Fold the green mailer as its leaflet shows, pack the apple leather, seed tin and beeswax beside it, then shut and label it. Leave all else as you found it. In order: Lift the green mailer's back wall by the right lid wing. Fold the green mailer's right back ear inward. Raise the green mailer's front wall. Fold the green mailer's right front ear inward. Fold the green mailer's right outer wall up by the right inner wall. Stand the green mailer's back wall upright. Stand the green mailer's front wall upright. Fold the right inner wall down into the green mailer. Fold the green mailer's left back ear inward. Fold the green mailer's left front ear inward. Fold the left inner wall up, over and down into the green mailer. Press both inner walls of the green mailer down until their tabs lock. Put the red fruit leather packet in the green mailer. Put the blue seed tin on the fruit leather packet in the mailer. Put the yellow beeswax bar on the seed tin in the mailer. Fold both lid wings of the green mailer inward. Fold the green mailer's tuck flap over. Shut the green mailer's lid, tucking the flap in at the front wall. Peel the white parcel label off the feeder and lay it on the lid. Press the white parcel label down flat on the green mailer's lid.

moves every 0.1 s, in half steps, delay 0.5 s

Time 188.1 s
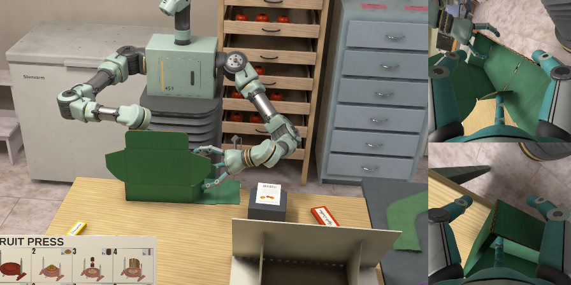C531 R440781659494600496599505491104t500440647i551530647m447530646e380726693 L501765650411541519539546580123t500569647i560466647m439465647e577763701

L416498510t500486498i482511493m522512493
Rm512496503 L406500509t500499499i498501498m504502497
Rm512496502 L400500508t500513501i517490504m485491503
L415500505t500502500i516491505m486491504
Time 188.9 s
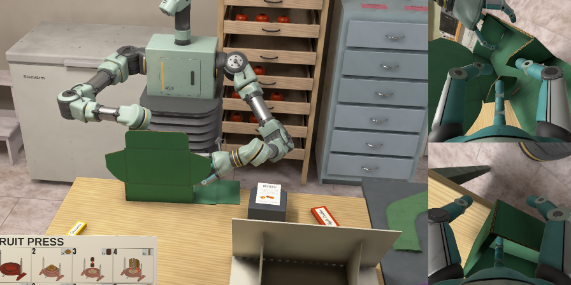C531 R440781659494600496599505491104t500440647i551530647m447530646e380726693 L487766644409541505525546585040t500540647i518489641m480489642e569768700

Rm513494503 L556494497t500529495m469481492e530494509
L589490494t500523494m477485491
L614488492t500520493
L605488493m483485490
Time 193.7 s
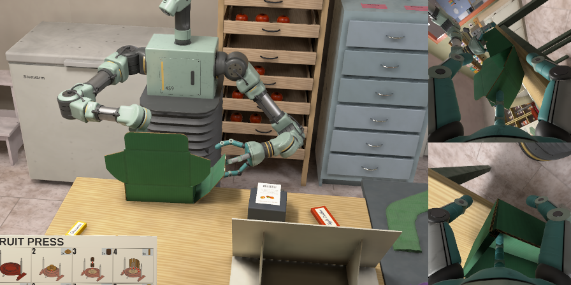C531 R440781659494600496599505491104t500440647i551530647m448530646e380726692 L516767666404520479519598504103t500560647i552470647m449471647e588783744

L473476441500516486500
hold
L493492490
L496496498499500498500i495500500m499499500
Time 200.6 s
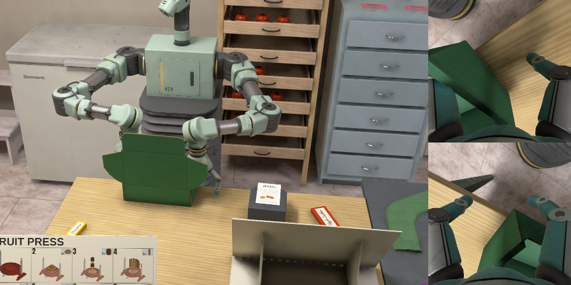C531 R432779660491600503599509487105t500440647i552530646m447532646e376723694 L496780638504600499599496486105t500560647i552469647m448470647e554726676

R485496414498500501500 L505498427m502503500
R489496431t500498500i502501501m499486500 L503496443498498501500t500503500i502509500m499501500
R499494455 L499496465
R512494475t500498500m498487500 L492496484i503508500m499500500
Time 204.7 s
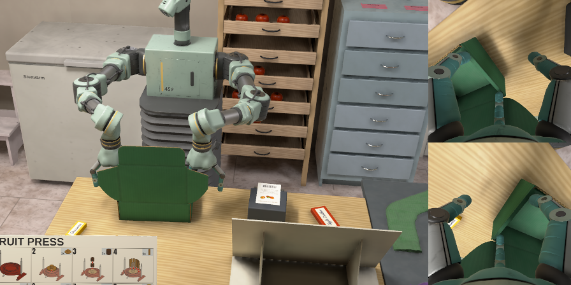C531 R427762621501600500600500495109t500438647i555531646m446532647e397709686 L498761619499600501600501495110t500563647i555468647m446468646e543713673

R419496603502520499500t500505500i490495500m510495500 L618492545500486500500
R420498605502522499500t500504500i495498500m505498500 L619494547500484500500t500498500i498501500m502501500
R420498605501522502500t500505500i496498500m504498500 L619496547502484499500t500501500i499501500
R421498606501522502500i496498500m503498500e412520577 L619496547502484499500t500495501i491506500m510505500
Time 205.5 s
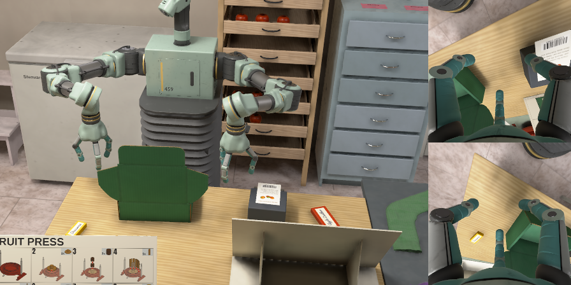C531 R406754647500600499598500483077t500451647i540523647m460523647e366705701 L527753631500600499600500505096t500557646i548472647m452472647e570708682

R426498598501520502500t500507499i492495498m508495498 L612496544500484500500
R447498573500514500500t500499500i504502500m496502500 L581496533
R470498541i504502500m497502500 L545498518502494499500i501500500
Ri505503501m495503501
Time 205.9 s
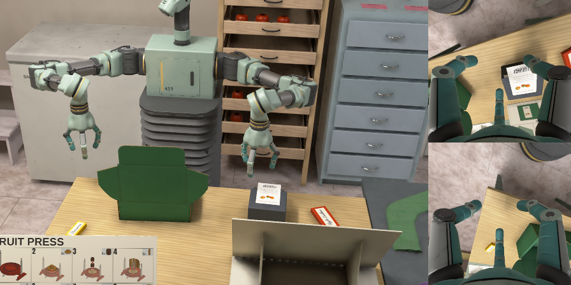C531 R393754663500600499596500471070t500456647i537521647m463521647e351708715 L546752638500600499599500513086t500553647i543475647m457475647e586709692

hold
hold
hold
B503502500
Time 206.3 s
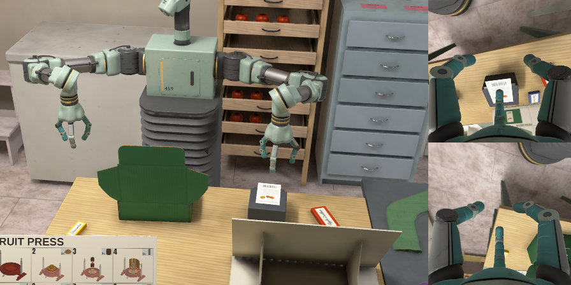C531 R382753677500600499592500461060t500460646i532518646m468518646e341710731 L562752644500600499598501521093t500555647i547472647m453473647e597709703

B511507502
B522514504
B533522507
L507506493 B542528508
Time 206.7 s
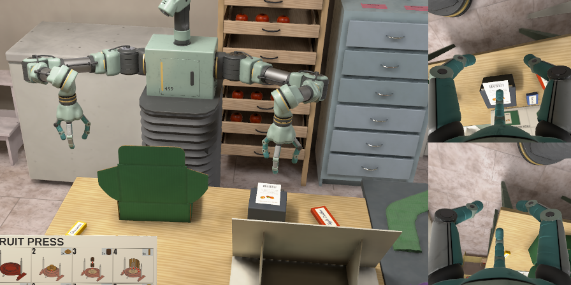C531 R381754678500600500592500461067t500459646i536521647m464521647e339710733 L563752644500600500598500522094t500555647i547473647m453473647e598709704

B548531510
R504496502 B550533510
B549533510
B545530509
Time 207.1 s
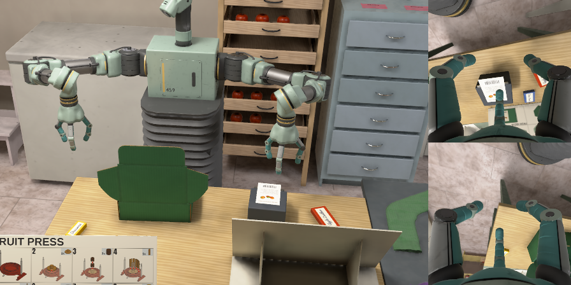C531 R385754672501600499592499461067t500459646i536521647m464521647e342710727 L567751639501600499597500522094t500555647i547473647m453473647e601709700

B539525508
B530520506
B519513504
B508505501
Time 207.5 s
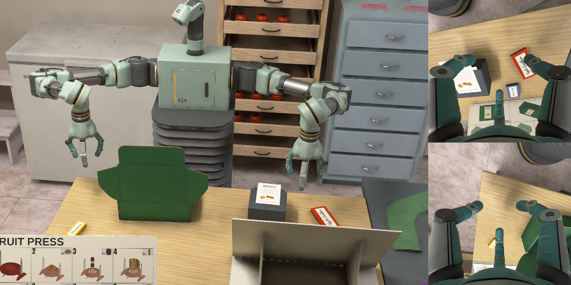C531 R401754646500600500593500464067t500459646i536521647m464521647e355710703 L584753619500600500597500525094t500555647i547473647m453473647e614709682

hold
hold
hold
hold
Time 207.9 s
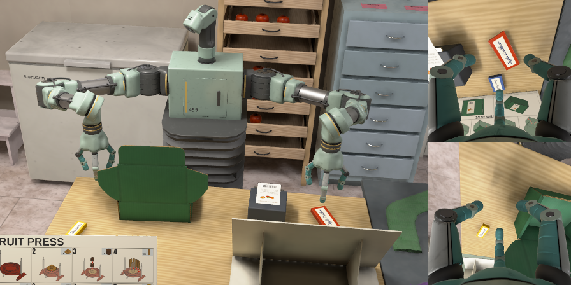C531 R413754628500600500594500466067t500459646i536521647m464521647e366710682 L596753605500600500596500527094t500555647i547473647m453473647e626709668

hold
hold
hold
hold
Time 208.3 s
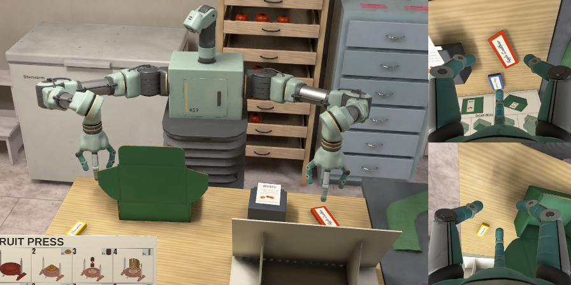C531 R412753629500600499594499466067t500459646i536521647m464521647e367710680 L596751606500600500596500527094t500555647i547473647m453473647e628709666

hold
hold
hold
L501528502
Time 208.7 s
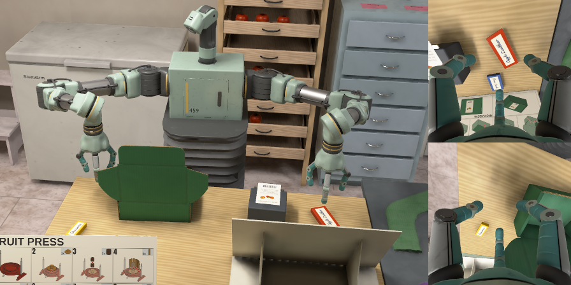C531 R413754627500600500594500466067t500459646i536521647m464521647e368710680 L596752604500600500596500527094t500555647i547473647m453473647e627709666

L501558502
L501584502
L502592499
L502588499
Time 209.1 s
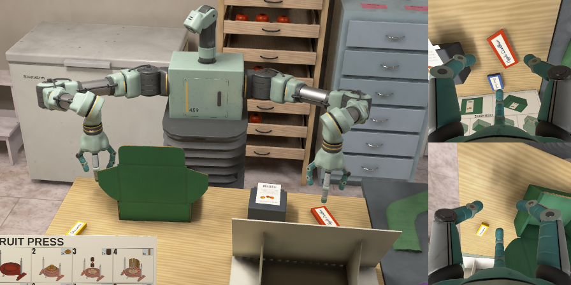C531 R413754628500600500594500466067t500459646i536521647m464521647e368710680 L596752605500600500596500527094t500555647i547473647m453473647e627709666

L501580502
L501568502
L499556503t500496500i496502500m503502500
L501546502t500495500m504502500
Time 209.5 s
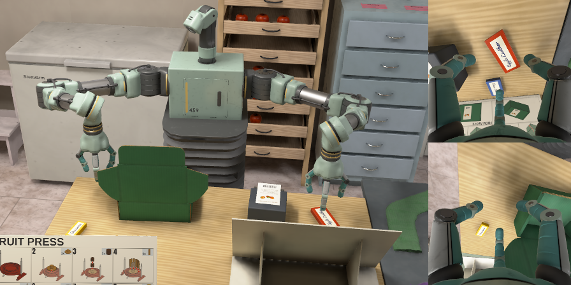C531 R413754628500600500594500466067t500459646i536521647m464521647e367710680 L596761605500600500596500527094t500555647i547473647m453473647e628713666

L499538503i496502500
L499524503t500496500i497502500m503502500
L499512503i495503500m505503500
Li498501500m502501500
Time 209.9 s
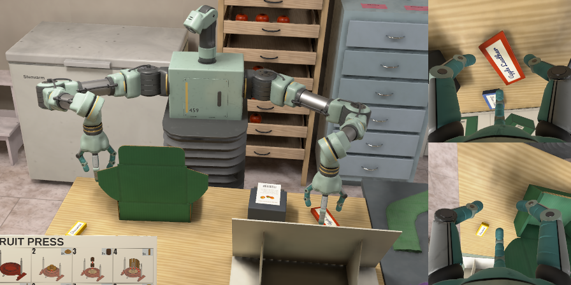C531 R413754627500600500594500466067t500459646i536521647m464521647e368710680 L597774604500600500596500527094t500555647i547473647m453473647e628720667

Lt500497499i495503499m505503499
Lt500497500i497502500m503502500
Lt500490500i496502500m504503500
Lt500495500i496502500m504502500
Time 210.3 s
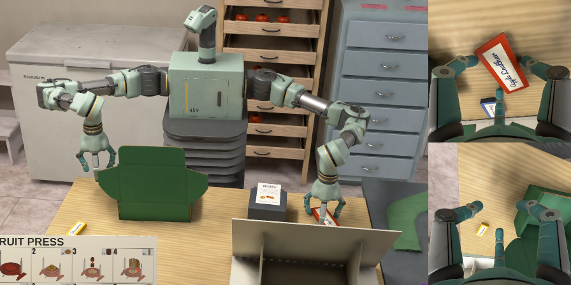C531 R413754627500600500594500466067t500459646i536521647m464521647e368710680 L597780604500600500596500527084t500550647i543475647m457475647e628724667

Lt500500499i496502500m504502500
Lt500502499i496503500m500501500
Lt500501500i496503500m499500500
Lt500496500i498502500m503502500
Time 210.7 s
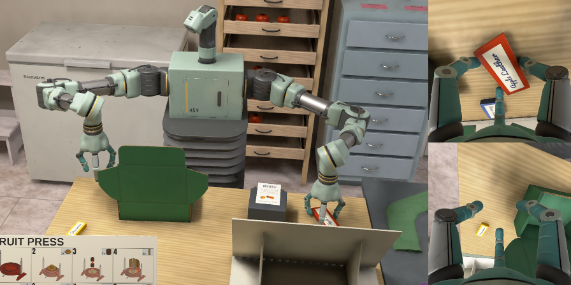C531 R413754628500600500594500466067t500459646i536521647m464521647e368710680 L597781604500600500596500527075t500546647i539478646m461478646e628724667

Lt500492500i495504499m508505499
Lt500489498i491506497m512507497
Li490507497
L501490502t500488498i489508497m509507498
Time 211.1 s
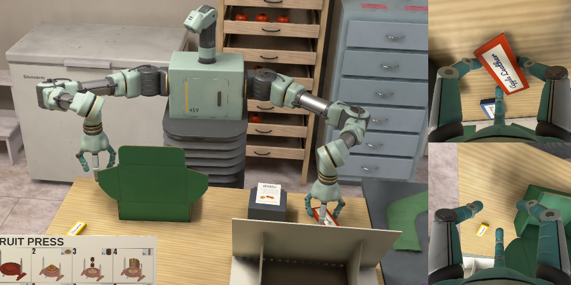C531 R413754627500600500594500466067t500459646i536521647m464521647e368710680 L597781604500600500596500527071t500546646i535479647m463478647e628724667

L501480502t500488498i493507499m506508499
L500466500i494508499
L498454501i496508499m504508499
L499444503
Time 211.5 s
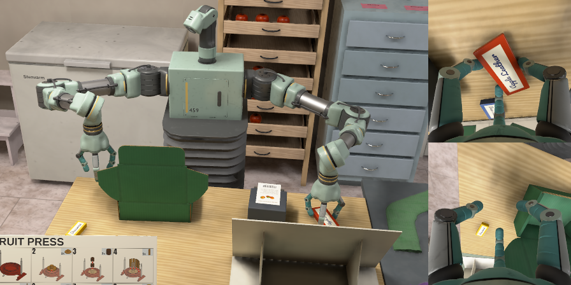C531 R413754628500600500594500466067t500459646i536521647m464521647e368710680 L597781604500600500596500527064t500544647i532480646m468479646e628724667

L499442503i496509498
L499456503
L499474503
Li496509498m503508498
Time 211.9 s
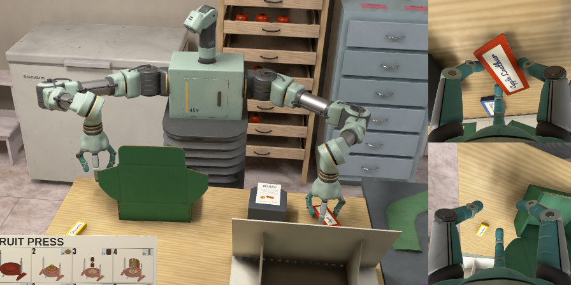C531 R413754627500600500594500466067t500459646i536521647m464521647e367710680 L597778604500600500596500527061t500544646i529480646m470480646e628723667

hold
hold
L478458507500510500500i497510498m502508499
L455424515500520500500
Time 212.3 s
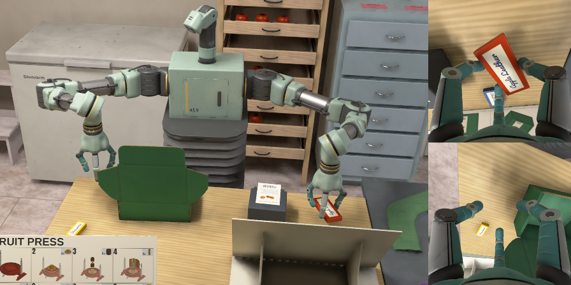C531 R413754628500600500594500466067t500459646i536521647m464521647e368710680 L597770604500600500596500527061t500544647i530480646m470480646e628719667

L428410521500532500500
L409424528500540500500i497509498m501508499
L395450530500546500500
L391472530500548500500
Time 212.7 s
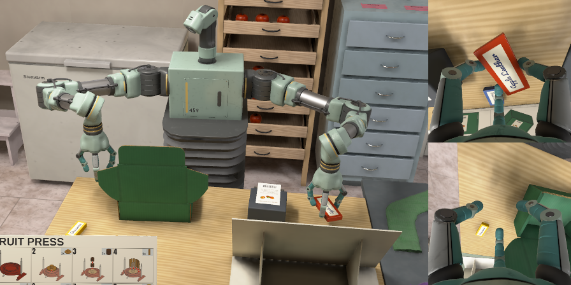C531 R413754627500600500594500466067t500459646i536521647m464521647e368710680 L597770604500600500596500527061t500544647i530481646m470481646e628719667

L388488530500550500500
L386494531500550500500m500509499
L388498533500550500500
L388498533500550500500
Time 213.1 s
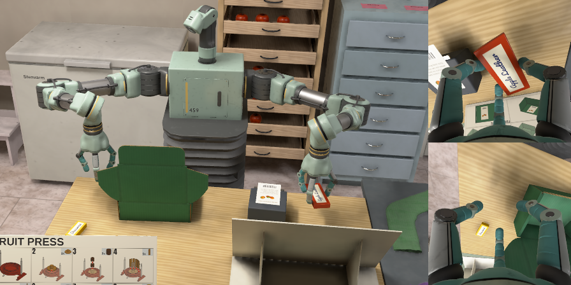C531 R413754628500600500594500466067t500459646i536521647m464521647e368710680 L585757607500600500599500510061t500544647i530481646m470481646e626713664

L388500533501552502500
L388500533501552502500
L388500530501552502500
L390498529500550500500
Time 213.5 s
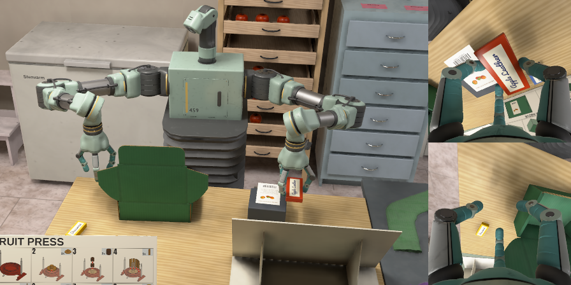C531 R413754627500600500594500466067t500459646i536521647m464521647e367710680 L567755611501600500598499483061t500545647i530481646m470481646e620711658

L390498529500550500500
L391498530500550500500
L391498530501550502500
L390498529501550502500
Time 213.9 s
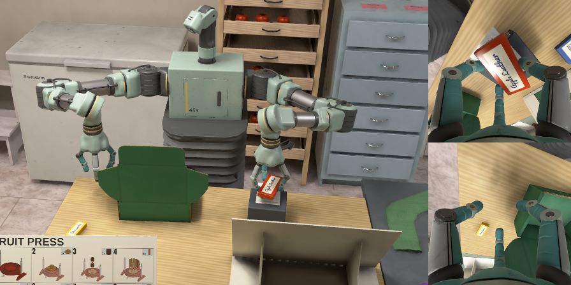C531 R412754627500600500594500466067t500459646i536521647m464521647e367710680 L549756616500600500590500455061t500545647i529481646m469482646e611711650

L388498525499552503500
L385498522498552501500
L382500520498550501500
L377500516500548500500
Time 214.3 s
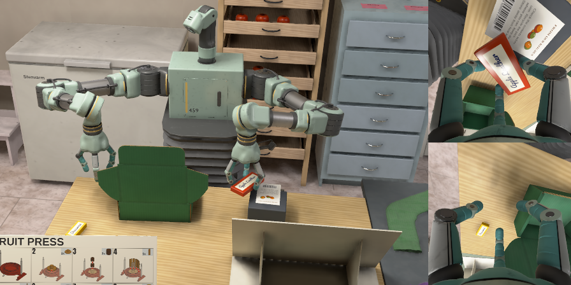C531 R412754627500600500594500466067t500459646i536521647m464521647e368710680 L531756620501600500574500432061t500545647i529481646m469482646e599710641

L372500512500546500500
L367500508500546500500
L366500506499544503500
L367502505499542503500
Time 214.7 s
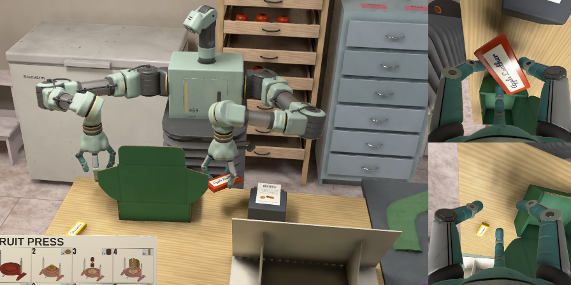C531 R412754627500600500594500466067t500459646i536521647m464521647e367710680 L513756624500600500551500414061t500545647i529481646m469482646e583708635

L372504505499540503500
L381512504498538501500
L398528502498532501500e394522514
L419548500498524501500e418536513
